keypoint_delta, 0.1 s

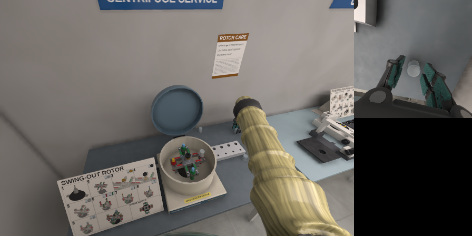R 506 813 884, -1 100 0, -22 0 98, 49. Base. Camera 854, 0 62 79, 100 0 0

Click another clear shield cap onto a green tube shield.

R500499500492501531506501467 B500500500
